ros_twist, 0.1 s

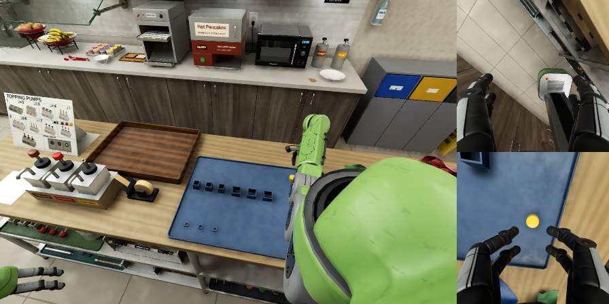R 405 -667 90, 0 0 -100, 82 -58 0, 44, tips 19 -30 147, 18 30 146, -18 31 146, -18 -30 147. L 469 317 190, 0 0 -100, 0 -100 0, 126, tips 18 74 147, 18 -74 147, -18 -74 147, -18 74 147. Base. Head -35 45. Camera 100 -49 804, 58 -41 -71, -57 -82 0

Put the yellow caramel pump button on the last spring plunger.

right_twist: {linear: {x: -0.005, y: -0.003, z: -0.062}, angular: {x: 0.00, y: 0.00, z: 0.00}}
right_gripper: {position: 0.044}
right_thumb: {thumb_x: 0.000, thumb_y: 0.000, thumb_z: 0.000}
right_index: {index_x: 0.000, index_y: 0.000, index_z: 0.000}
right_middle: {middle_x: 0.000, middle_y: 0.000, middle_z: 0.000}
right_ring: {ring_x: 0.000, ring_y: 0.000, ring_z: 0.000}
left_twist: {linear: {x: 0.000, y: 0.000, z: 0.000}, angular: {x: 0.00, y: 0.00, z: 0.00}}
left_gripper: {position: 0.126}
left_thumb: {thumb_x: 0.000, thumb_y: 0.000, thumb_z: 0.000}
left_index: {index_x: 0.000, index_y: 0.000, index_z: 0.000}
left_middle: {middle_x: 0.000, middle_y: 0.000, middle_z: 0.000}
left_ring: {ring_x: 0.000, ring_y: 0.000, ring_z: 0.000}
cmd_vel: {linear: {x: 0.000, y: 0.000}, angular: {z: 0.00}}
head: {pan: 0.00, tilt: 0.00}
